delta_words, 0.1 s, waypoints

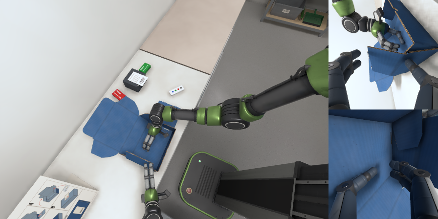R -127 871 174, -37 57 -73, -23 -82 -52, 25, tips 0 -21 145, 12 21 146, -12 21 146. L -106 784 50, -16 18 97, -9 98 -19, 92, tips 0 55 145, 12 -54 147, -12 -54 146. Base. Camera 903, -4 91 42, 100 4 0

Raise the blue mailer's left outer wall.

R right 5 down 11 near 1 tipright 1 open 34t500466502i500500500m500499500 L left 3 down 3 near 3 tipaway 0 close 4t500496500i500502500m500502500 B500500500
